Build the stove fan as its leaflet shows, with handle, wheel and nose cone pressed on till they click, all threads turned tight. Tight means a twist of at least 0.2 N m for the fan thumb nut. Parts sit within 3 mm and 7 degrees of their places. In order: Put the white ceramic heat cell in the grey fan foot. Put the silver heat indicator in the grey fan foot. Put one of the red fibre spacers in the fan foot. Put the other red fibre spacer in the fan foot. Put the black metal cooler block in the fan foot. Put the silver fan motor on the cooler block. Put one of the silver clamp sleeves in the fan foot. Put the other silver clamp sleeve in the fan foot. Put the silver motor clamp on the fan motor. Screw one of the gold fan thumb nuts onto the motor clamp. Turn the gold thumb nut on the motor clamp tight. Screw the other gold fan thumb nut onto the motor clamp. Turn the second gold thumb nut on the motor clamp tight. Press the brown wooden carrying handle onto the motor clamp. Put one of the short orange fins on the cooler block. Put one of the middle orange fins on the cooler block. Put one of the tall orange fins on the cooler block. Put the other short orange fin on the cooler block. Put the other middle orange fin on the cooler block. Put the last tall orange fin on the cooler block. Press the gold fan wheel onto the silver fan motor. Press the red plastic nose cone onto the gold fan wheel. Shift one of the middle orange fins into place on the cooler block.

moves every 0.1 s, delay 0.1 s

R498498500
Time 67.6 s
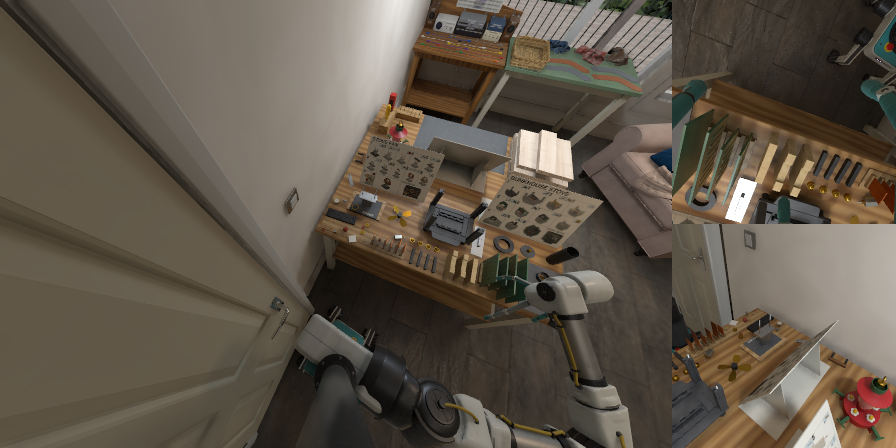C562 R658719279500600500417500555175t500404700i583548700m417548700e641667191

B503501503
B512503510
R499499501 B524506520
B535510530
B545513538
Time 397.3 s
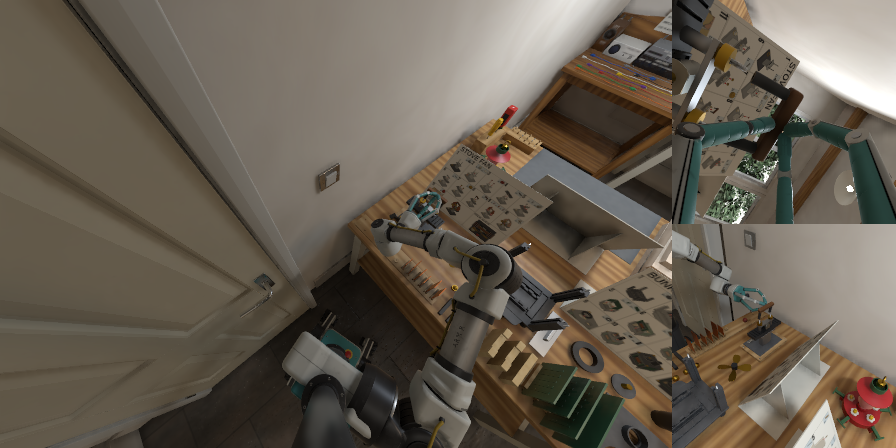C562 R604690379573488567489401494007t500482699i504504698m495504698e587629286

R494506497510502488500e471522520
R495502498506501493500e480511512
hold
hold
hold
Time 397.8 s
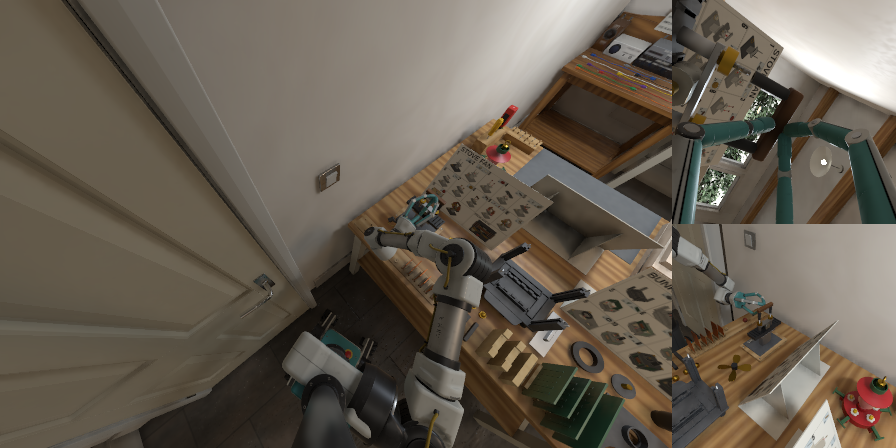C562 R603691378572474564479403485007t500482699i504504698m495504698e579634291

hold
R498500500
R498501501
R498502501
R498503500
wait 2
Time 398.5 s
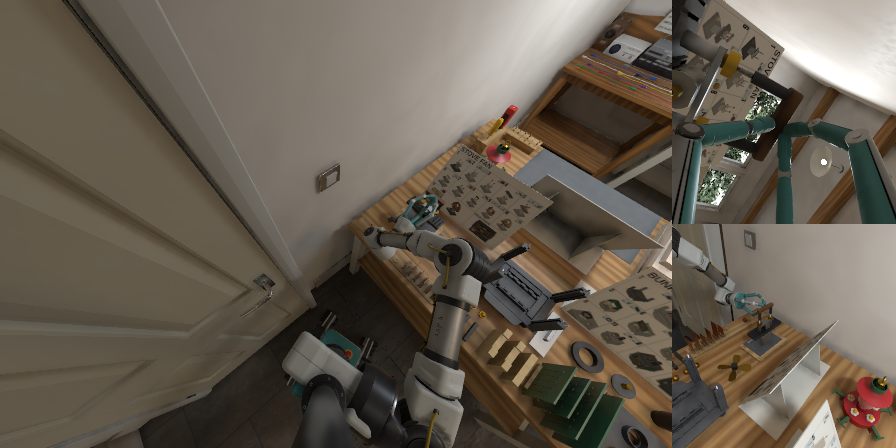C562 R603693378572474564479403485007t500482699i504504698m495504698e579635292

hold
hold
hold
R498501500
R498503500499499499500
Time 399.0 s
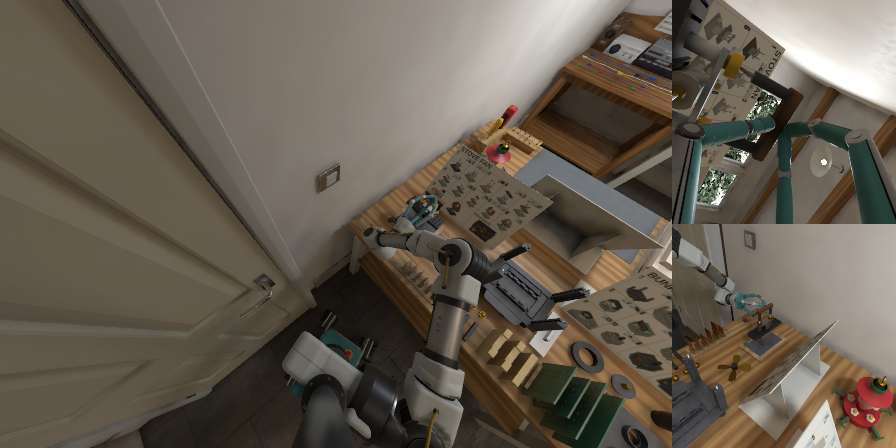C562 R603693378572474564479403485007t500482699i504504698m495504698e579635292

R498504500
R499504500t500518494i493490496m507490496
Rt500506499i498496499m502496499
Rt500499500i501500500m499500500
R498499499t500498500i501500500
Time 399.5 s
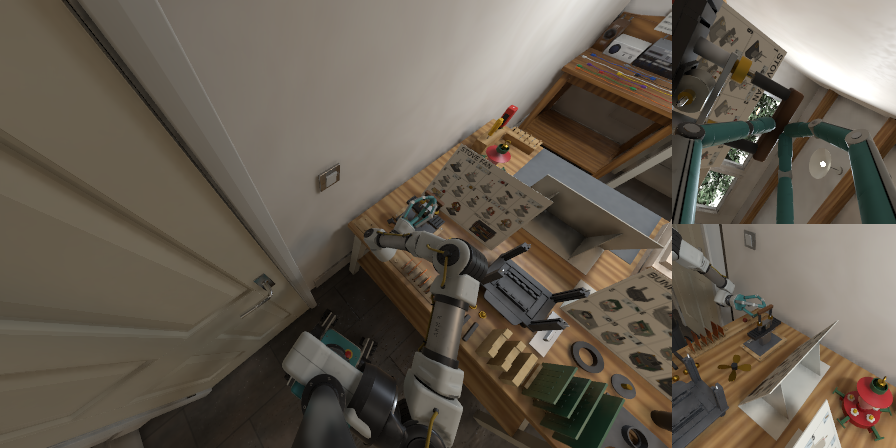C562 R603695378572474565478403486008t500482699i504505699m495504698e579637292

R498499499t500498500i502501500m498501500
Rt500498500i502501500m498501500
Rt500494500i507503500m493504500
Rt500490500i514507500m487507500
Rt500493500i513507500m488507501
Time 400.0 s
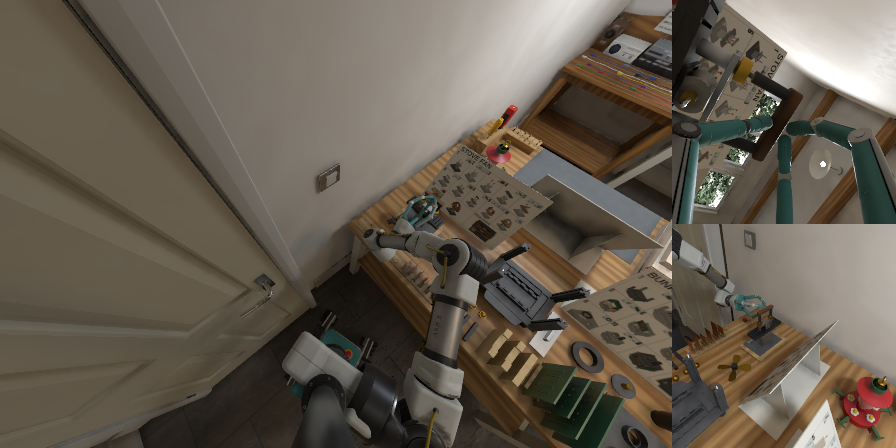C562 R602695378572474565478403486019t500476699i510507699m490507698e579637292

Rt500498500m491504501
R499498500500501501500t500502501i504502501
R501497502496503506500t500503501
R504495504492505513500t500503500
R505493505489505517500t500502500
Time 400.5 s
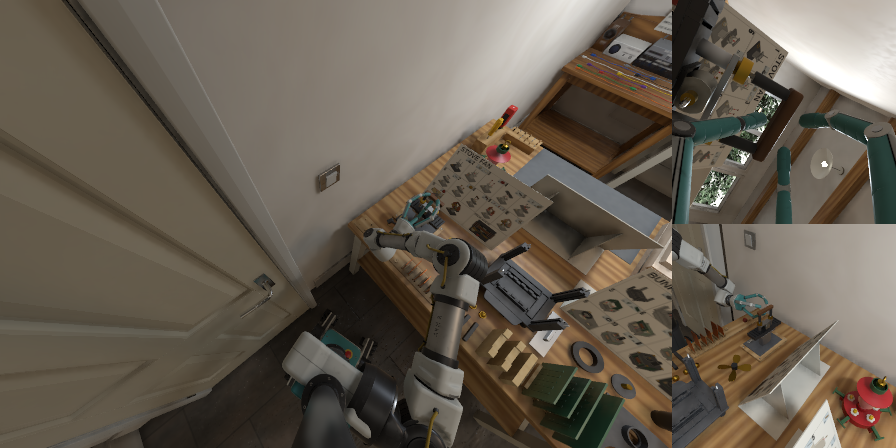C562 R603695378575481563483402490038t500474700i522513700m479512699e580634291

R504494505489505518500t500503500i497498500m502499501
R502495504492503513500t500505500i495497500m504498501
Rt500505500i495497500m504498500
Rt500505500i495497500m505497500
Rt500505500i495497500m505497500
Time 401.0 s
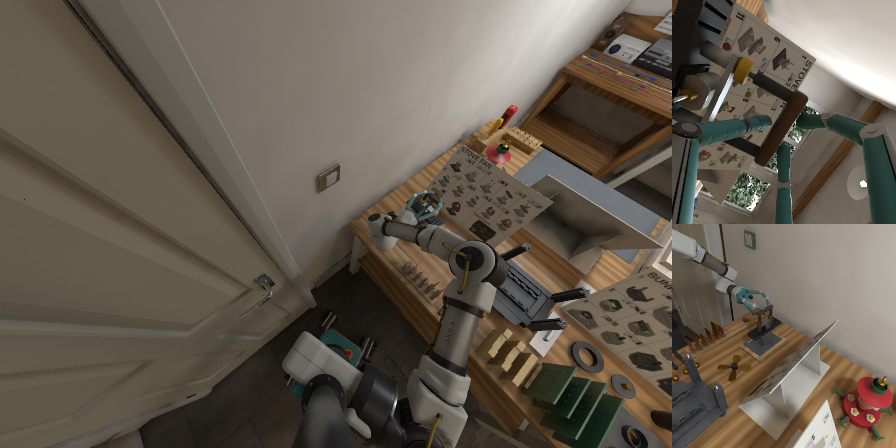C562 R605695380579500561500400500028t500479700i517510700m482510700e584628287

Rt500505500i495497500m505497500
Rt500501500i495497500m505497500
Ri495496500m501499500
Ri495496499m500500499
Ri494495499
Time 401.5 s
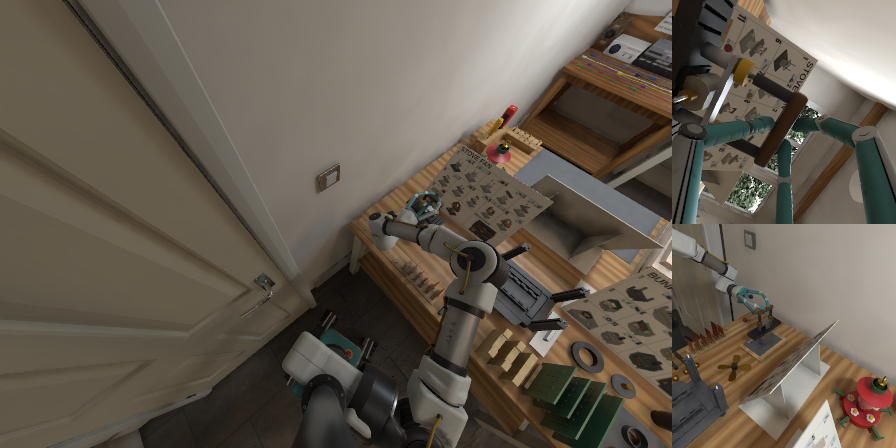C562 R605695380579500561500400500019t500481700i511508701m486508700e585628287

Ri494495499
Ri494495499
Ri494495498
Ri493494498
Rt500506498i492493496m505496498
Rt500513496i484488492m514491495
Rt500520492i476483487m522487490
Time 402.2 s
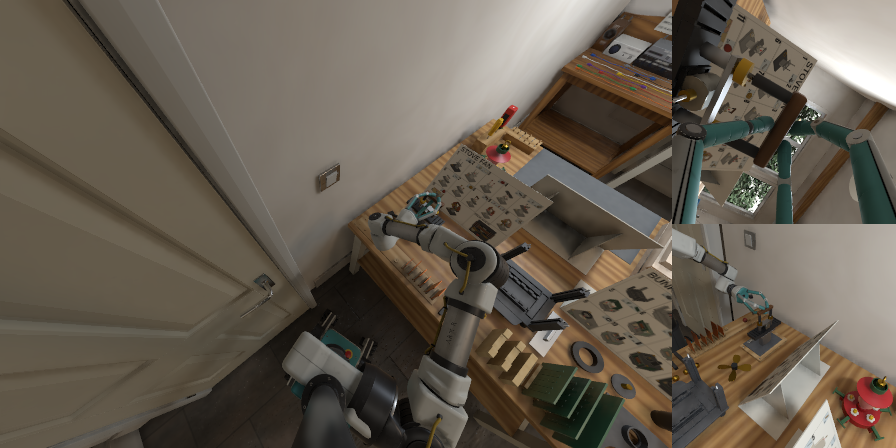C562 R605695380579500561500400500015t500482700i506507700m488508699e585628287

Rt500521492i478482488m519487491
Rt500521493i481482489m515487493
Rt500519493i482481489
Rm514486493
Ri482480489
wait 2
Rt500530487i472473480m525479485
Rt500539482i462467471m535473477
R499502500
R499504499t500539482i462466471m535472477
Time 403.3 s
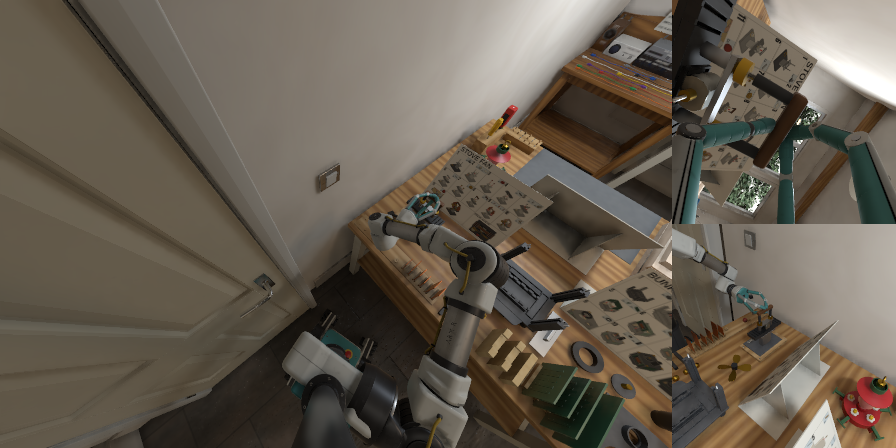C562 R605695380579500561500400500008t500484698i502506698m494507697e585628287

R499506499m534472477
R498508499
R498510499
R498512499t500539482i463464471
R498513499
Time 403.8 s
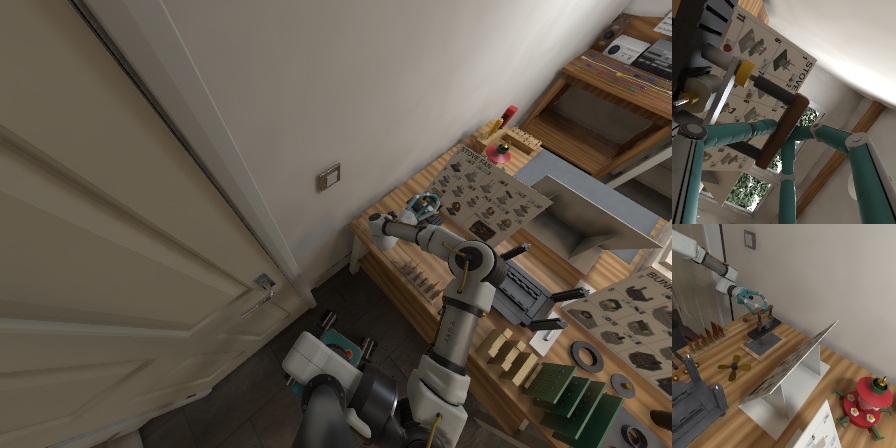C562 R606696381579498561499400499009t500487697i501509699m494509697e585630289

R498514499
R498513499t500534484i458467469m538471474
hold
R498508499
R498503498
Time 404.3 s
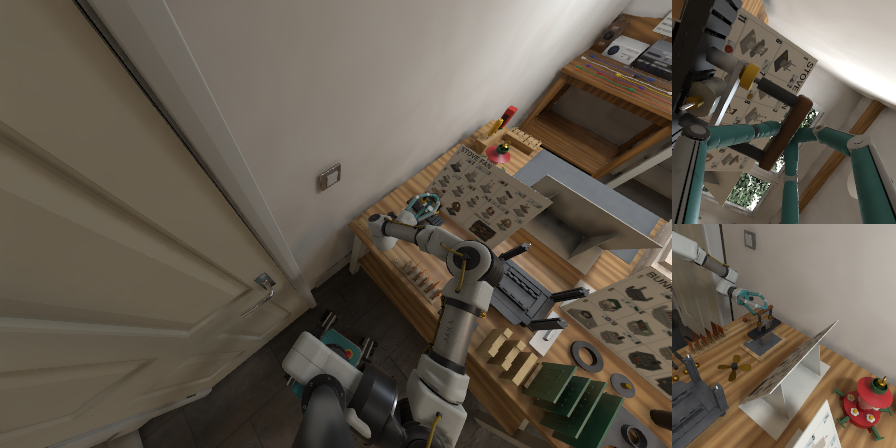C562 R606697381579498561498400499011t500490697i501512699m495512697e585631289

R498499498
R498496498
R498493498
R498490498t500534484i459467469m538471475
hold
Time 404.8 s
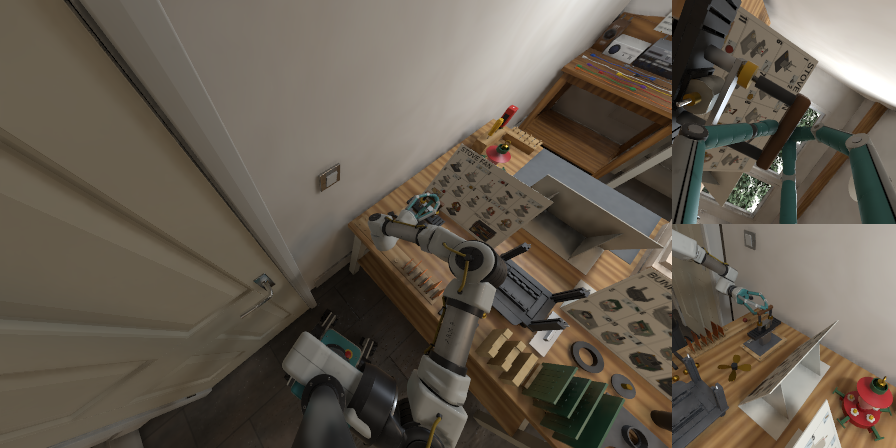C562 R605695380579500561500400501008t500486698i501508699m495508697e584629287

R498492498i459471471m538473475
Ri459469469
hold
Rt500538482
hold
R498496499
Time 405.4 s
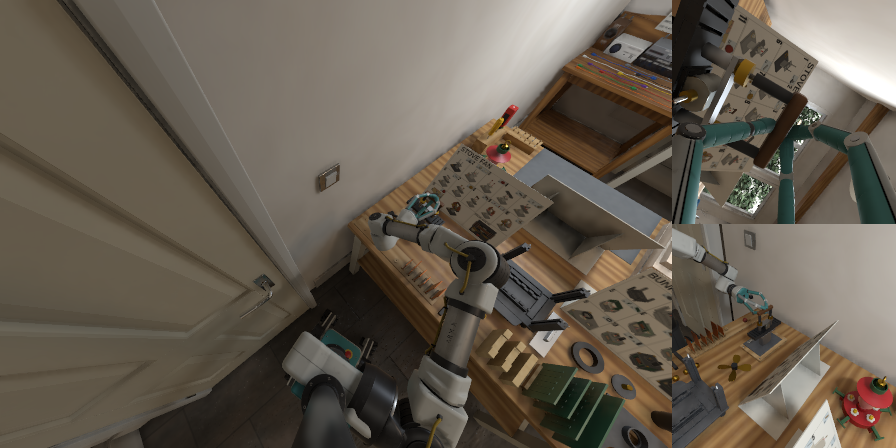C562 R605695379579501561500400501007t500484698i501506699m495506697e584628286

R498498499
R498500499t500520493i477484488m520487490
Rt500499500i500499500m500499500
Ri501500500m499500500
Rt500498500i501500500m499500500
Rt500499500i501500500m499500500
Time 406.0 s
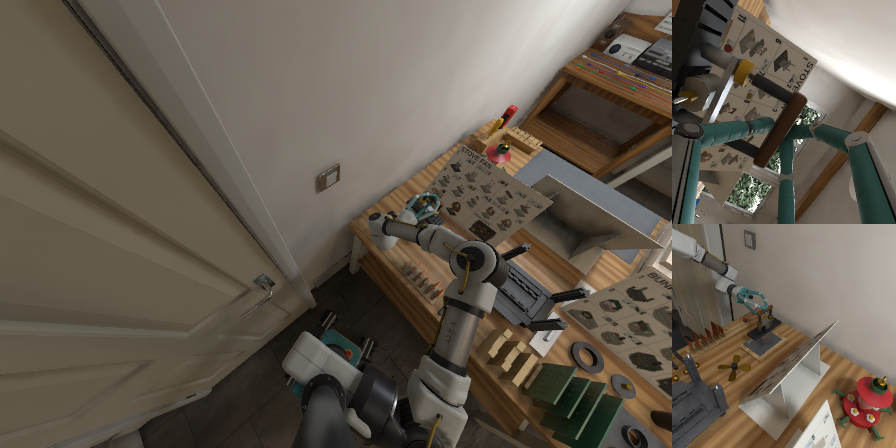C562 R605695380579500561500400500012t500481698i503508699m493508698e584628287

Rt500498500i502500500m498500500
Rt500491500i513504499m488504500
Rt500491501i521507499m484505501
Rt500494501i522506499m484505502
Rt500500501i509502501m494502502
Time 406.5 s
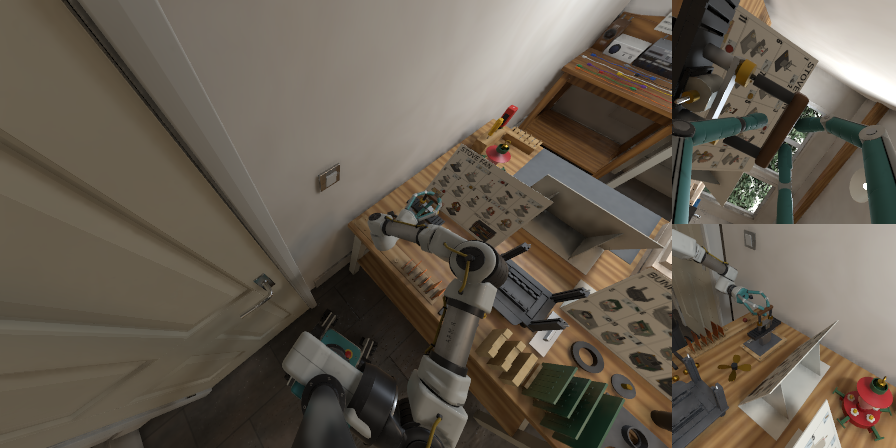C562 R605696380579500561500400500041t500472699i523514699m478513699e584629287

R498498498t500503500i500499501m500500501
R495498497i496498501
R492498494
R488499492
R486499490
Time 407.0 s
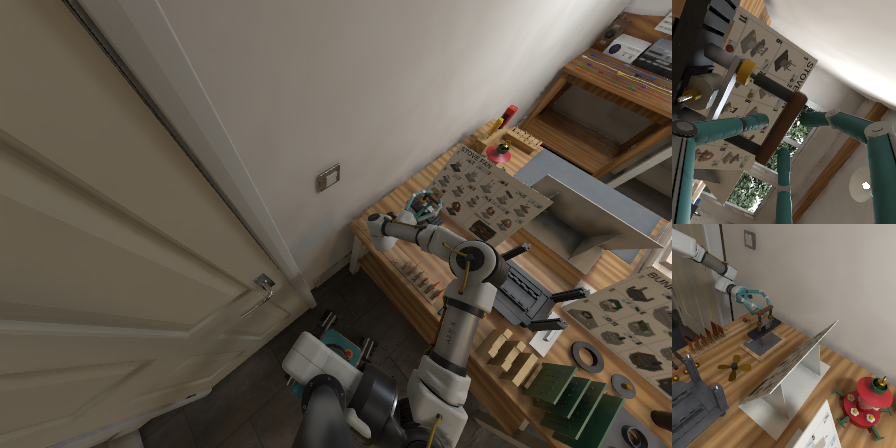C562 R603695378579500561500400500038t500475699i522513700m477513700e584628287

R485499489
R487498490
hold
hold
R498499499
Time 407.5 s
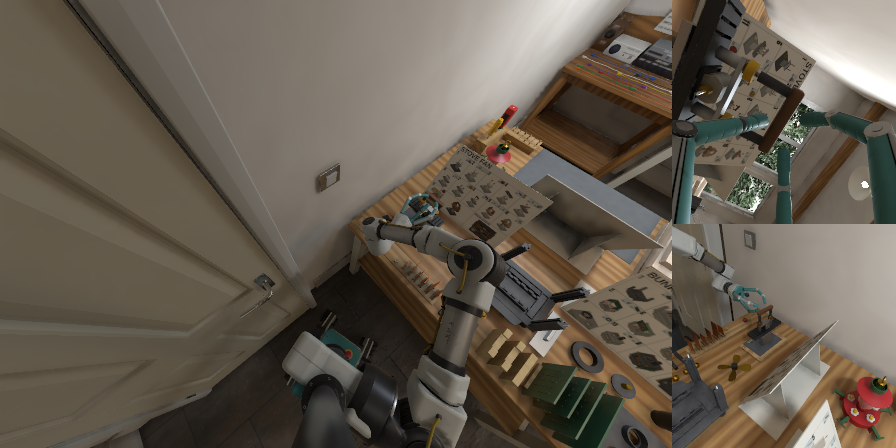C562 R599695375579500561500400500038t500475699i522513700m477513700e583627288

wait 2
R491500492501501502500t500505500i495497500m505497500
R483501483501501505500t500511500i490494500m510494500
R475504471504503515500t500504499i494497498m506496498e505493495
R471507462507505526500t500516495i479488492m521488492e512489490
R472510458509508536500t500503500i497499500m503499500e524493485
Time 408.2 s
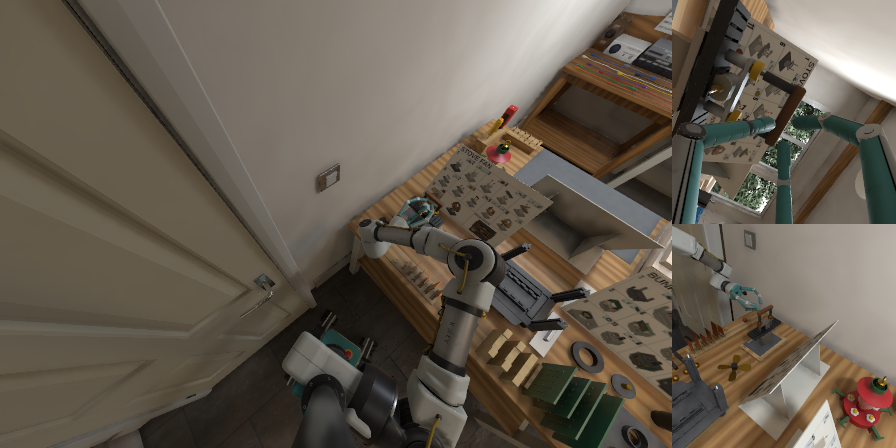C562 R594697369580506560510400498020t500482699i514508698m486508699e584625286

R475512457510511540500t500508498i490494497m510495497
R480512460510515542500t500518493i478488489m522488489e535501480
R483513462510518542500t500499501i500500501m500500501e534501479
R485513464510521541500t500493504i508506504m492505504e533504479
R486514464509523540500e537513478
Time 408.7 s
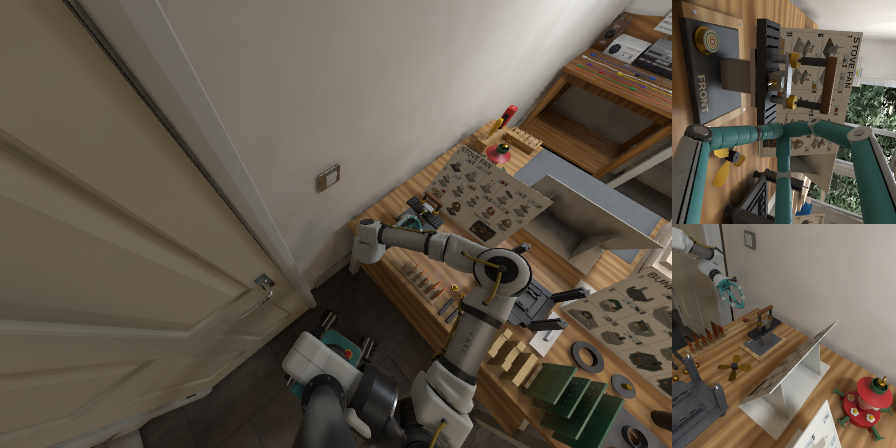C562 R585705352575543549559423477000t500492697i505502697m495502697e596625279

R488515465508526539500
R489516465506528538500
R490518464504531536500
R490521463503532534500
R492524462501532530500
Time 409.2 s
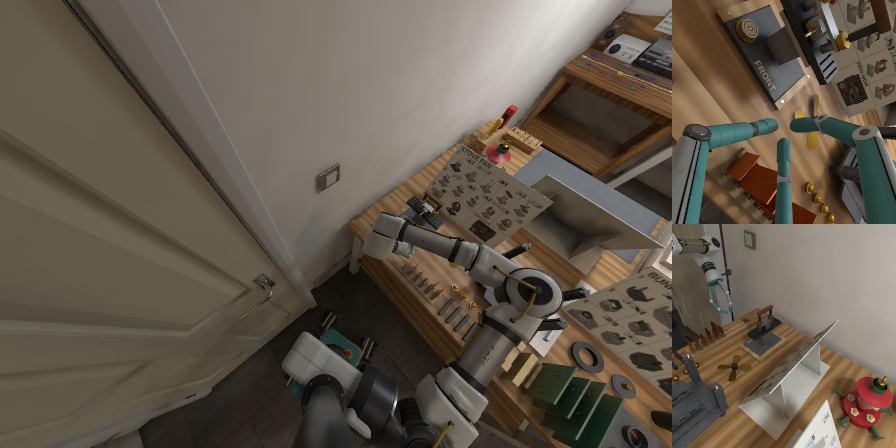C562 R579714336557577529575466443015t500486700i512507699m488507699e611635269

R493527463500530526500
R496526469499523519500
R498522478499515512500
R499514488499508506500
hold
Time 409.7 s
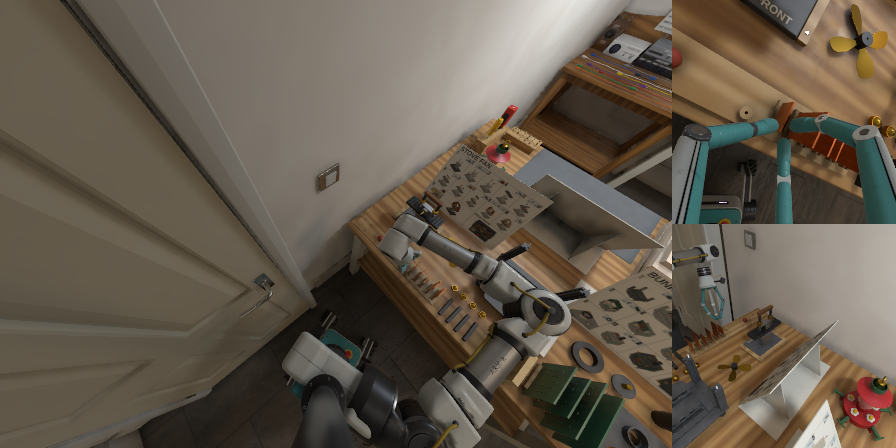C562 R576725322539591513558487420015t500486700i512507699m488507699e619645263

hold
hold
hold
R502507501
R505514502
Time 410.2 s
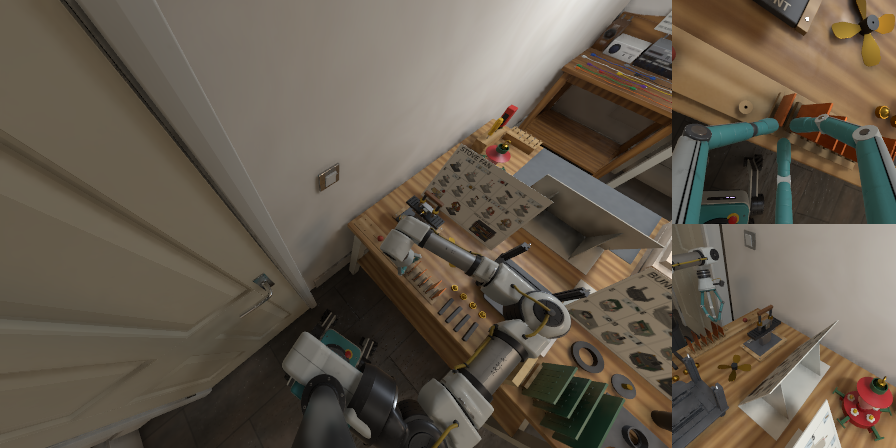C562 R576727322538592512557487419015t500486700i512507699m488507699e620646262

R507517502
R507516502
R505513502
R504511501
R502507501
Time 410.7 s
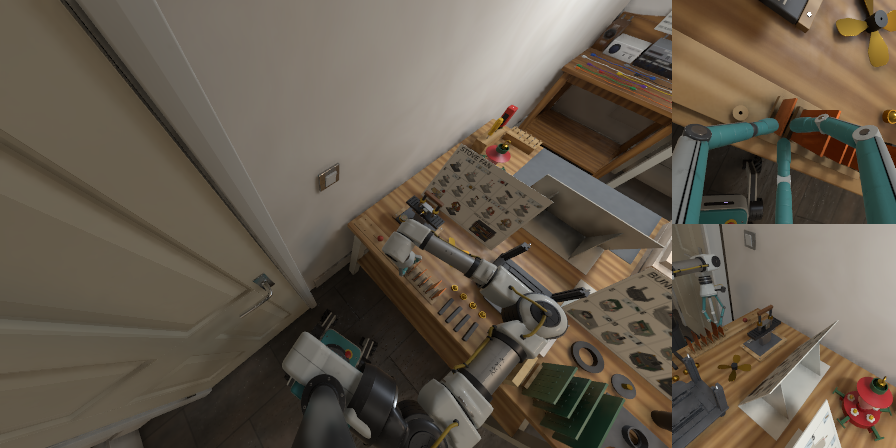C562 R579734323538592512557487419015t500486700i512507699m488507699e621650262

hold
hold
Rt500503500i498499500m502499500
Rt500506500i496498500m504498500
hold
Rt500506500i496498500m504498500
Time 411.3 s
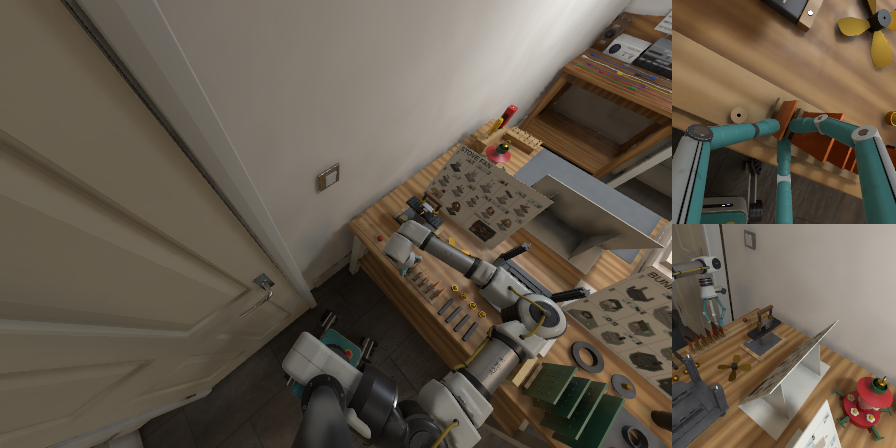C562 R579735323538592512557487419008t500490700i510506699m490506699e621650261

Rt500501500i496497500m504497500
Ri496497500m500499500
Rt500500499i496496500
Rt500503499i499498499m501499499
Rt500509497i492495496m509494497
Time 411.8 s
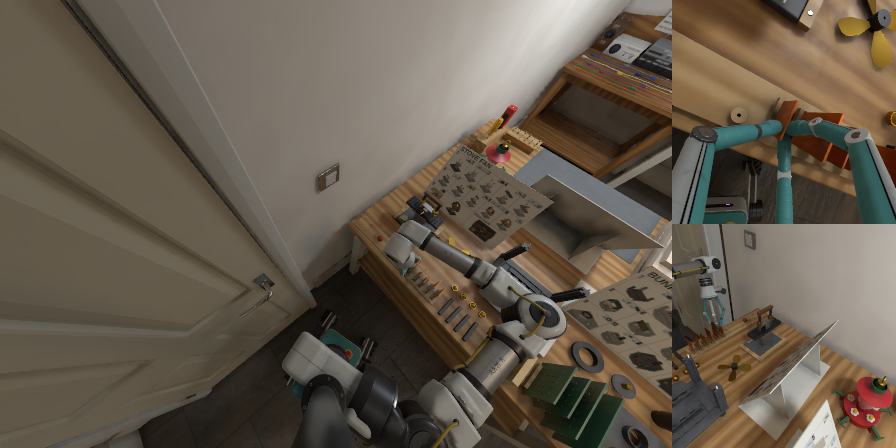C562 R579735323538592512557487419004t500491700i506504700m492505700e621650261

Rt500515494i485491492m517490493
Rt500519493i480487490m521487490
Rt500518493
hold
hold
R499491500
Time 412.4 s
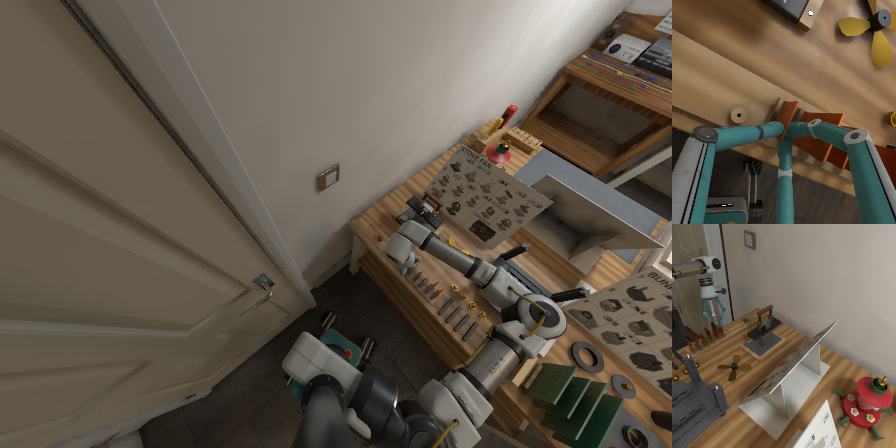C562 R579735323538592512557487419000t500493699i504504699m495504699e621650261

R499484500
R496477503
R493473507
R487470519500500499500
R483467532501500498500
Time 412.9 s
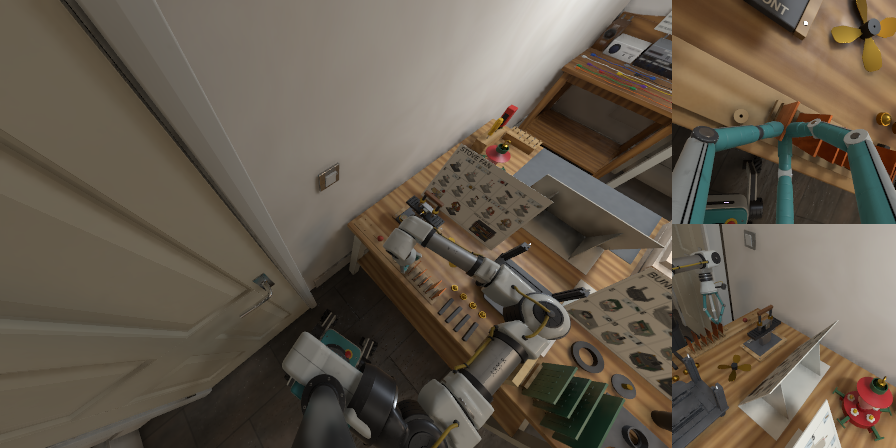C562 R578727325538592512557487419000t500493699i504504699m496504699e619646263

R484465545
R487465553502501498500
R494467560503501498500
R499469563504501498500
R505472564504500497500
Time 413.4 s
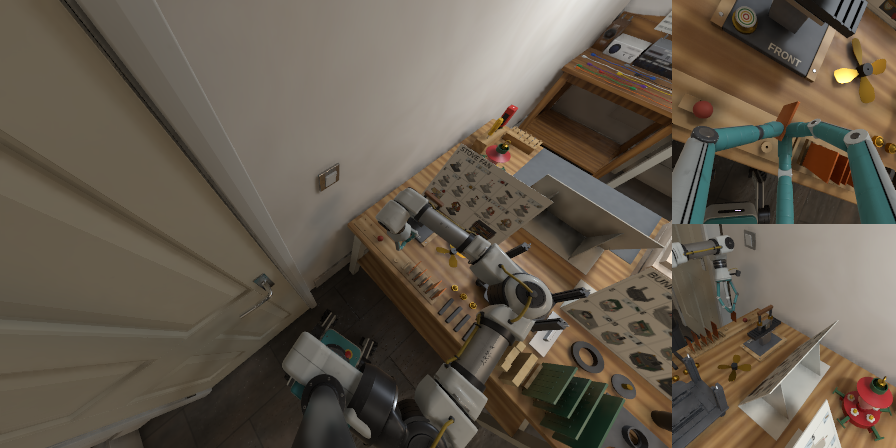C562 R575712350540590514555488418000t500493699i504504699m496504699e607640274

R510475564504500497500
R514477565504500497500
R517480565504500498500
R520482564504500498500
R522485563504500498500
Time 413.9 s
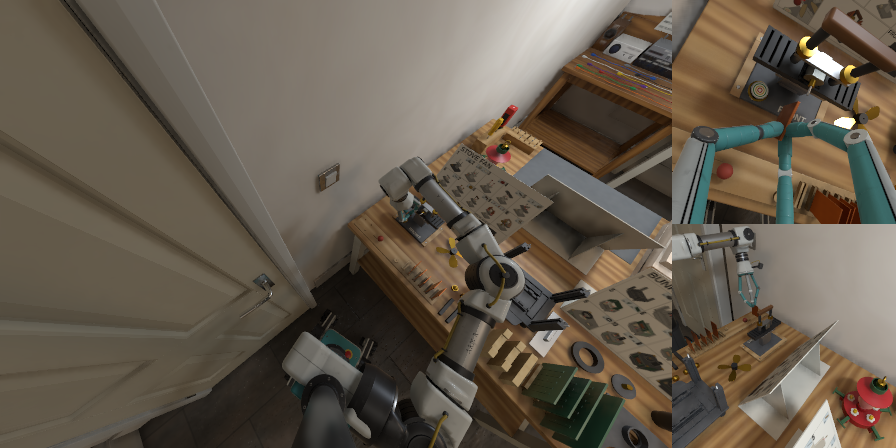C562 R581704374543589516555489417000t500493699i504504699m496504699e594638284

R522489556504500498500
R520494548
R515501533503499498500
R509506520
R504507509
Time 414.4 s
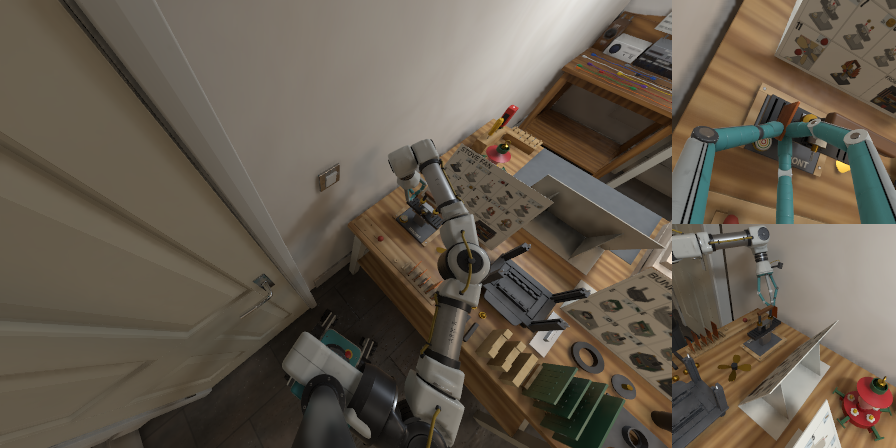C562 R589703392544588519554490417000t500493699i504504699m496504699e581640291

hold
hold
hold
hold
R498503498504497498500
R498507497507494497500
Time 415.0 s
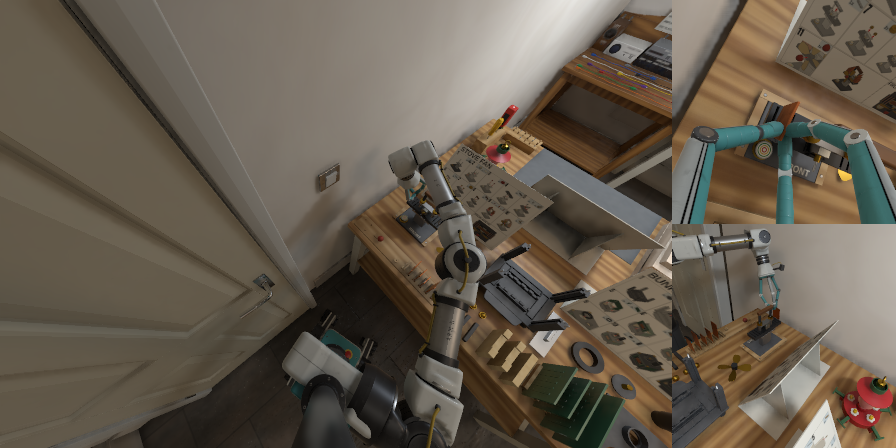C562 R590704393545587520555491417000t500493699i504504699m496504699e582641291

R498507496506494497500
hold
hold
hold
R498499499
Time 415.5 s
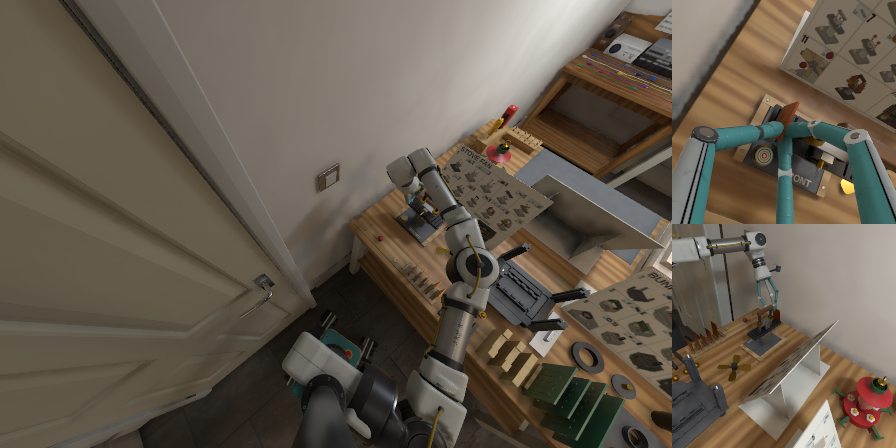C562 R590706393546584528559494420000t500493699i504504699m496504699e587641289

hold
R498499499501499500500
R498500499
R498501499501499499500
R498503499
R498504499
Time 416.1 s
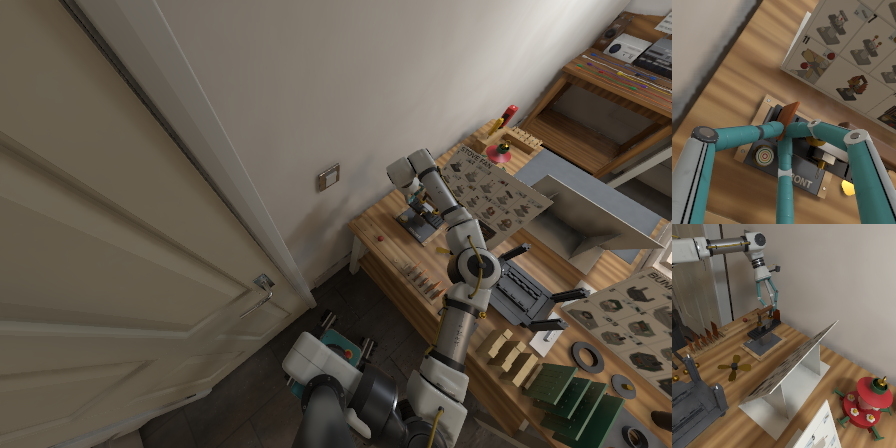C562 R589707393546584529560495420000t500493699i504504699m496504699e588641288

R498504499
hold
R497500498499500501500
R497500499498500503500
R500500501496500506500
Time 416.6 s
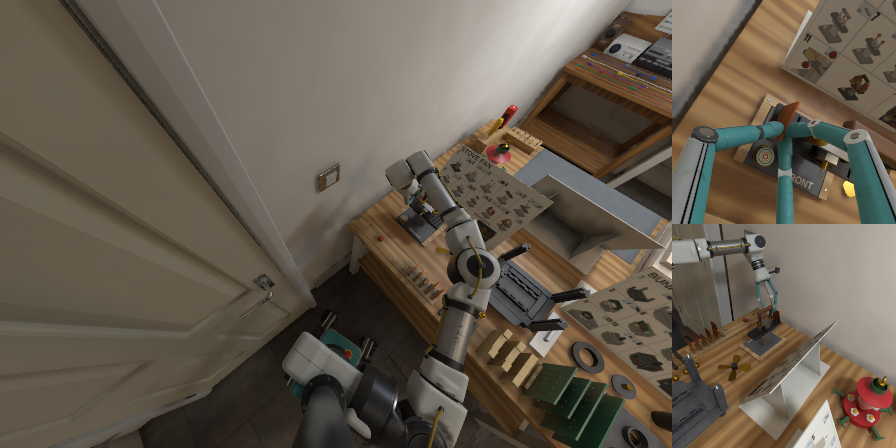C562 R589708393546584529560495420000t500493699i504504699m496504699e588642288

R502500503494500507500
R503500504494500507500
R502501503496500505500
R501501502498500504500
R500501501499500502500
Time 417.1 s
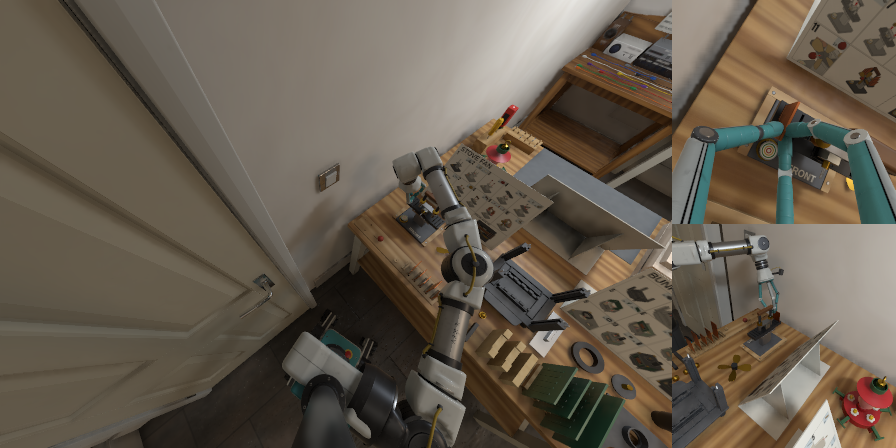C562 R590709393538590523561495421000t500493699i504504699m496504699e585644290

R500500500
R500500499
hold
hold
hold
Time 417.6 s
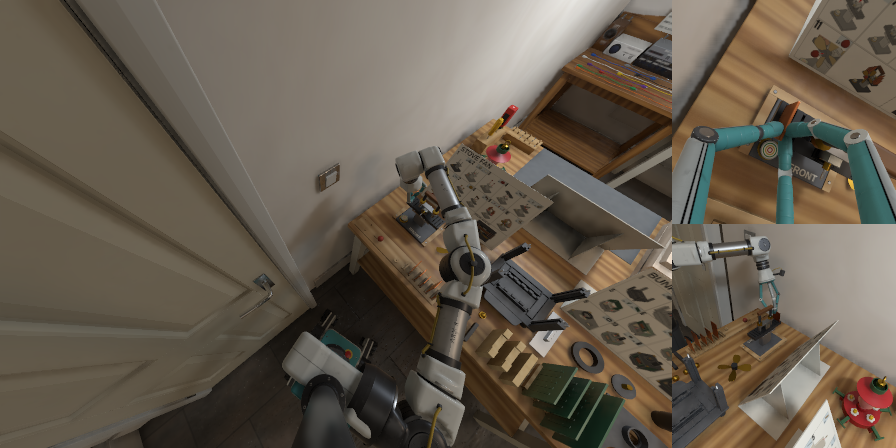C562 R590710394537590522561495421000t500493699i504504699m496504699e585644291

hold
R499500499t500509497i490494496m510494496
Rt500499500i500500501m500500501
R499500498i501500500m499500500
Rt500498500i501500500m499500500
R499499499t500499500i502501499m498501499
Rt500498499i502501499m498501499
R498495499t500495500i505502500m496502500
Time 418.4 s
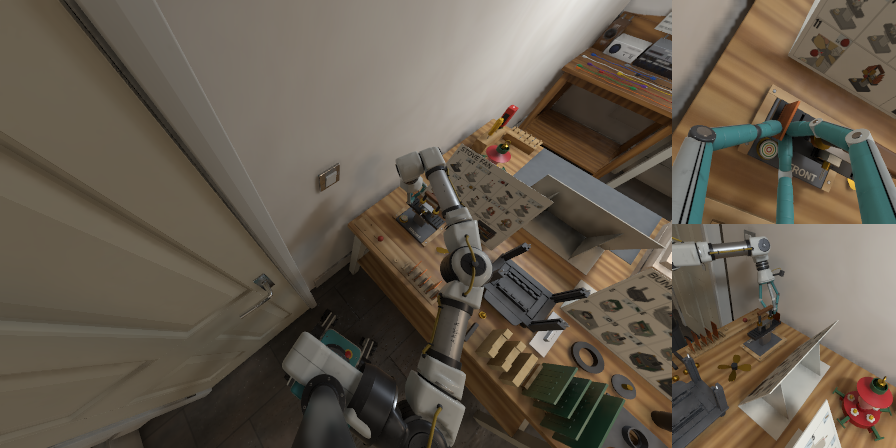C562 R590710393537590522561495421005t500490699i506506699m493505699e585644290

R496492498i505501500m496501500
R495489496t500498501m496501501
R494487495i502500500
R493484495
R493483495
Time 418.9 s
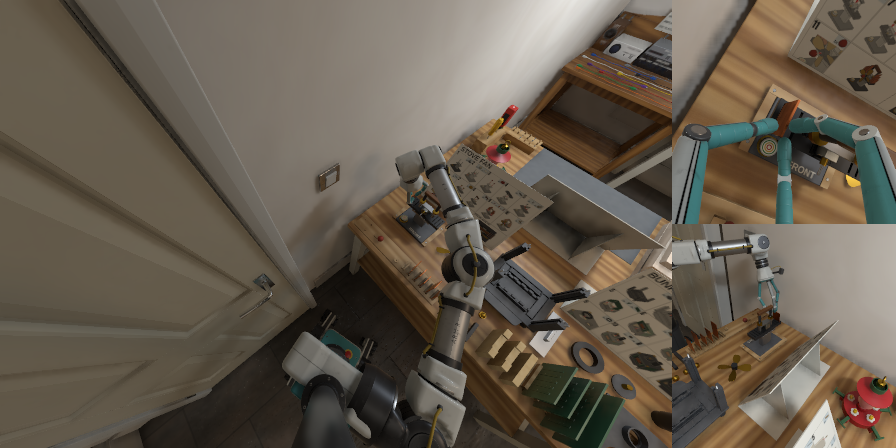C562 R589707392537590522561495421014t500486700i511507699m489507699e586642289

R494486496
hold
hold
hold
R502505500
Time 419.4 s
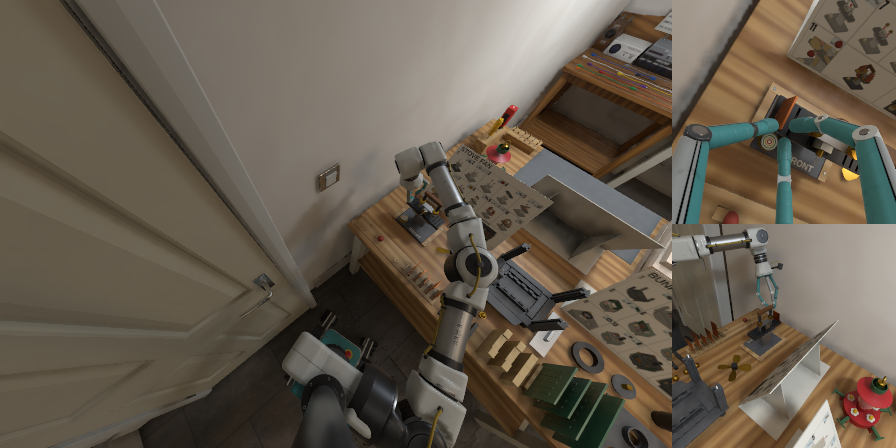C562 R588703391537590522561495421014t500486700i512507699m489507699e586640289

R505511500
R507515501
R505514502
R503511502
R501508502
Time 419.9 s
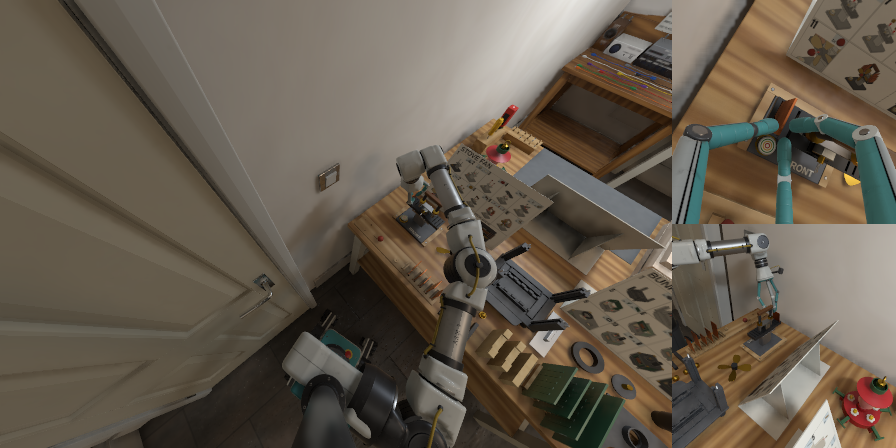C562 R590708392537590522561495421014t500486700i512507699m489507699e587643289

R500505503
hold
R497500502
hold
R497499501
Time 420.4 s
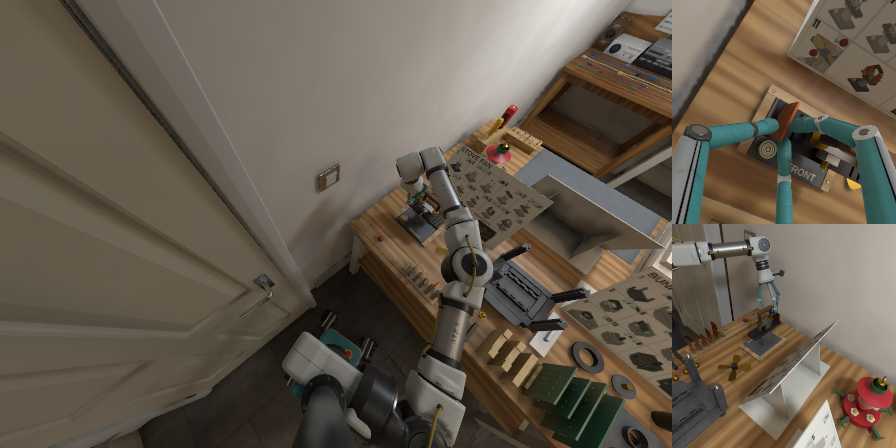C562 R590710393537590522561495421014t500486700i512507699m489507699e586644290

hold
hold
R498499500
hold
hold
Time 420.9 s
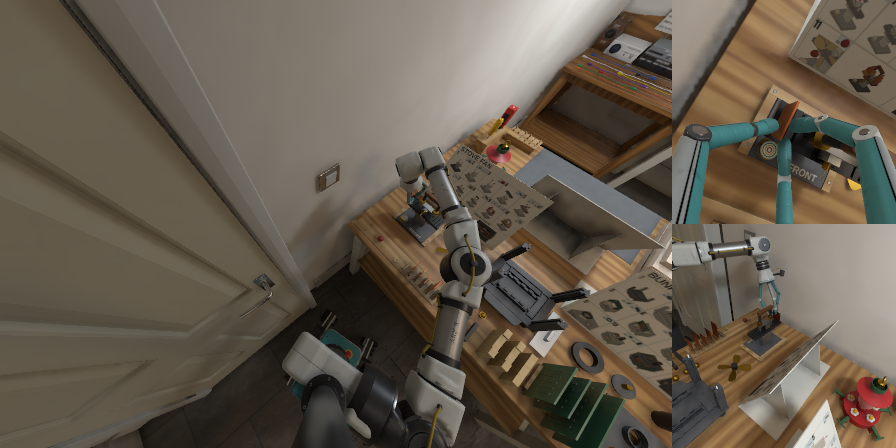C562 R590710394537590522561495421014t500486700i512507699m489507699e585644290

hold
R499499499
hold
R499498498
R499497497
R498494496
R496490496
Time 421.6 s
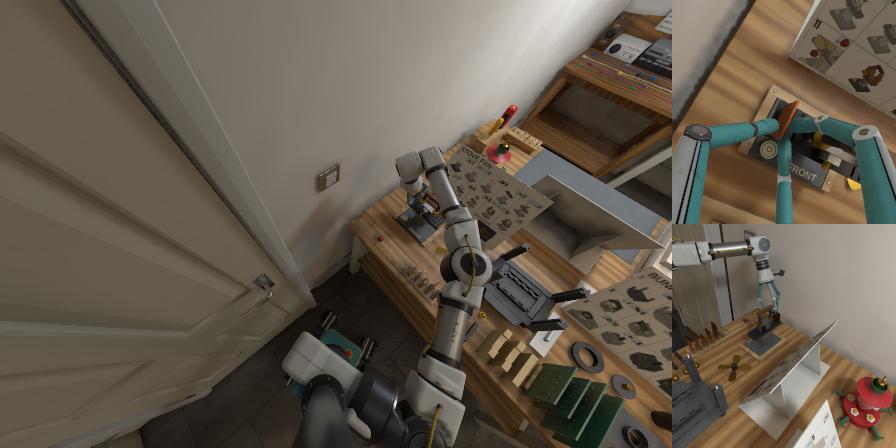C562 R590709393537590522561495421014t500486700i512507699m489507699e586644290

R494485495
R492481494
R492482494
R494487496
hold
